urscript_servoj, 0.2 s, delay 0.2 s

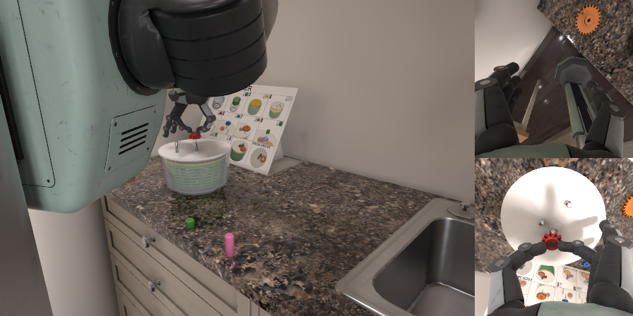R joints 117 1 -119 81 -65 31 84, 562 21 165, 0 1 -100, 7 100 1, 15, tips 0 -20 129, 23 78 145, 0 13 131, -23 80 144. L joints -28 128 29 119 -70 26 -122, 445 363 209, 0 2 -100, 9 -100 -2, 109, tips 0 64 145, 23 -63 147, 0 -62 147, -23 -63 147. Torso joints 798. Base. Camera -290 -370 386, 91 28 -31, 29 -96 -2
servoj([2.0484, 0.0140, -2.0844, 1.4113, -1.1301, 0.5494, 1.4647]) # right
rq_move(224) # right
set_thumb([0.000, -0.020, 0.129]) # right
set_index([0.023, 0.078, 0.145]) # right
set_middle([0.000, 0.013, 0.131]) # right
set_ring([-0.023, 0.080, 0.144]) # right
servoj([-0.4802, 2.2373, 0.5100, 2.0855, -1.2182, 0.4509, -2.1285]) # left
rq_move(34) # left
set_thumb([0.000, 0.064, 0.145]) # left
set_index([0.023, -0.063, 0.147]) # left
set_middle([0.000, -0.062, 0.147]) # left
set_ring([-0.023, -0.063, 0.147]) # left
set_torso([0.798])
set_base([0.000, 0.000, 0.0000])

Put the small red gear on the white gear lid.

servoj([2.0434, -0.0059, -2.1116, 1.3860, -1.1122, 0.5764, 1.3551]) # right
rq_move(255) # right
set_thumb([0.000, -0.014, 0.127]) # right
set_middle([0.000, 0.004, 0.126]) # right
set_ring([-0.023, 0.077, 0.145]) # right
servoj([-0.4812, 2.2381, 0.5103, 2.0845, -1.2178, 0.4513, -2.1287]) # left
rq_move(33) # left
set_middle([0.000, -0.063, 0.147]) # left
set_base([0.000, 0.000, -0.0002])
